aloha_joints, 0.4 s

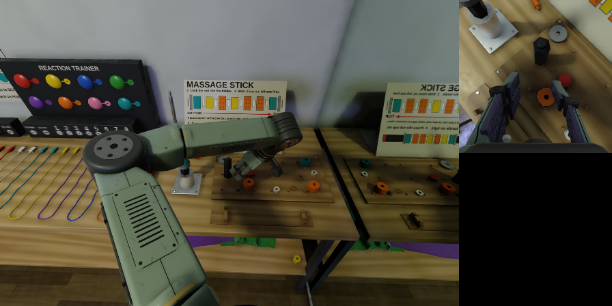R joints -53 98 93 113 110 98 63, 744 75 102, 25 42 -87, 85 -53 -1, 49. Torso joints 617. Base. Head 11 42. Camera 238 17 624, 73 15 -67, 20 -98 0
[-0.922, 1.702, 1.630, 1.971, 1.922, 1.713, 1.095, 0.41, 0.617, 0.000, 0.000, 0.000, 0.201, 0.728]

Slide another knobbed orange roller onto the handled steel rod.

[-0.814, 1.675, 1.718, 1.902, 1.941, 1.687, 0.974, 0.41, 0.618, 0.000, 0.000, 0.000, 0.199, 0.728]
